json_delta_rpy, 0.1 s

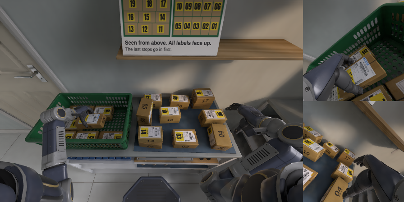R 387 -386 279, 25 0 -97, 97 0 25, 96, tips 15 -10 124, 21 104 125, 3 104 125, -13 105 122, -28 104 103. L 484 397 130, -1 -3 -100, -100 0 1, 80, tips 15 2 125, 21 -92 125, 4 -93 125, -13 -93 122, -27 -89 109. Base. Head 0 50. Camera 110 1 749, 64 0 -77, 0 -100 0

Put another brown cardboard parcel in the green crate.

{"left": {"position": {"x": 0.4, "y": -0.2, "z": -11.8}, "rotation": {"roll": 0.8, "pitch": 0.0, "yaw": 0.0}, "grip": 0.67}}
